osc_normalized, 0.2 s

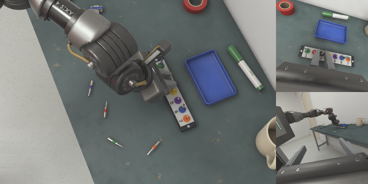R 481 -91 148, -20 98 -7, 98 20 2, 110. L 604 605 31, 44 44 -78, 71 -70 0, 16. Camera 655 186 1012, -10 34 -93, 93 37 3

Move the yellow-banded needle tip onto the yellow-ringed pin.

[0.000, 0.000, 0.000, 0.000, 0.000, 0.000, -1.00, 0.000, 0.000, 0.000, 0.000, 0.000, 0.000, 0.95]
